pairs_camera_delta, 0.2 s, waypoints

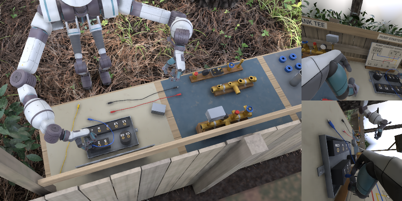R -344 274 1658, 53 76 38, 74 -63 23, 0, tips 23 44 133, 27 68 136, 9 56 79. L 99 -142 1660, -60 65 47, -56 -76 34, 12, tips 24 -35 133, 26 -81 135, 9 -55 93. Base. Camera 1701, 6 -45 -89

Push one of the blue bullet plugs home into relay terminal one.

R: position x=+0 y=+5 z=+6 rotation rx=-0.2 ry=-0.6 rz=+0.3 grip=+1 thumb thumb_x=+5 thumb_y=+26 thumb_z=-16 index index_x=+6 index_y=-25 index_z=-18 middle middle_x=+0 middle_y=+0 middle_z=+0 | L: position x=+0 y=+2 z=+0 rotation rx=+0.1 ry=+0.0 rz=+0.0 grip=-1 thumb thumb_x=+0 thumb_y=+0 thumb_z=+0 index index_x=+0 index_y=+0 index_z=+0 middle middle_x=-1 middle_y=+0 middle_z=+0 | base forward=+0 left=+0 turn_left=+0.0
